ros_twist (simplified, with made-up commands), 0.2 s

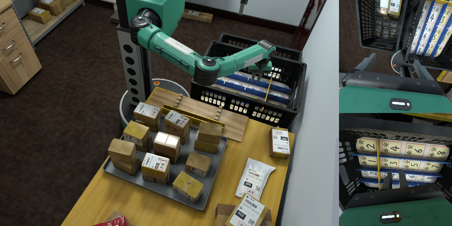R 655 -83 866, 1 0 -100, -97 -26 -1, 18. L 465 286 1046, 0 0 -100, -1 -100 0, 110. Base. Camera 628 -1223 1916, -24 57 -79, 92 38 0

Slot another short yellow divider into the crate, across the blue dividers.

right_twist: {linear: {x: -0.186, y: -0.190, z: 0.042}, angular: {x: -0.01, y: 0.00, z: 0.86}}
right_gripper: {position: 0.018}
left_twist: {linear: {x: 0.000, y: 0.000, z: 0.000}, angular: {x: 0.00, y: 0.00, z: 0.00}}
left_gripper: {position: 0.110}
cmd_vel: {linear: {x: 0.000, y: 0.000}, angular: {z: 0.00}}
